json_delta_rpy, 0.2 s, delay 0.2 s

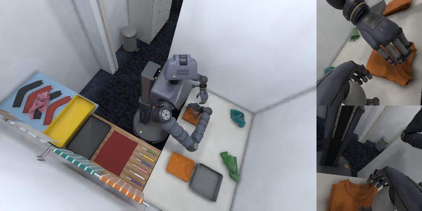R 308 73 872, 4 -2 -100, -85 53 -5, 60, tips 15 9 124, 21 84 125, 4 84 125, -12 85 121, -28 87 109. L 340 208 892, 0 0 -100, -71 70 0, 46, tips 15 -16 124, 21 -77 125, 4 -77 125, -13 -77 122, -28 -80 109. Base. Camera 73 -525 2085, -5 39 -92, 91 40 12

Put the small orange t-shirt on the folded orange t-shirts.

{"right": {"position": {"x": -2.0, "y": 2.5, "z": -8.0}, "rotation": {"roll": -0.7, "pitch": -1.2, "yaw": 7.8}, "grip": 0.62}, "left": {"position": {"x": 0.0, "y": 1.3, "z": 0.8}, "rotation": {"roll": -0.1, "pitch": 0.0, "yaw": -0.4}}}
